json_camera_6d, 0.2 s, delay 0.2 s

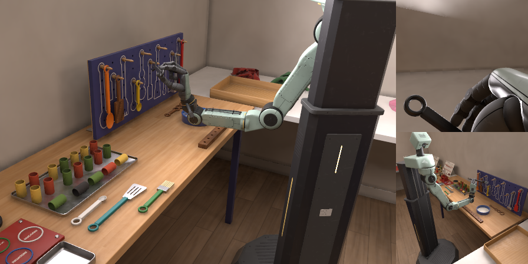R -152 -254 1575, -87 -33 -36, 42 -89 -19, 11, tips 20 41 149, 31 71 149, 8 71 149, -13 51 67. Base. Camera 744, 5 -91 -42
{"arm": {"position": [-0.152, -0.254, 1.575], "rotation": [0.256, 0.313, -0.915, 0.415, -0.890, -0.189], "gripper": 0.011, "thumb": [0.020, 0.041, 0.149], "index": [0.031, 0.071, 0.149], "middle": [0.008, 0.071, 0.149], "ring": [-0.013, 0.051, 0.067]}, "base": [0.000, 0.000, 0.000]}

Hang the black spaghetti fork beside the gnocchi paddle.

{"arm": {"position": [-0.164, -0.259, 1.582], "rotation": [0.166, -0.071, -0.984, 0.475, -0.868, 0.143], "gripper": 0.000, "thumb": [0.021, 0.059, 0.143], "index": [0.030, 0.063, 0.147], "middle": [0.007, 0.063, 0.146], "ring": [-0.013, 0.051, 0.067]}, "base": [0.000, 0.000, 0.000]}
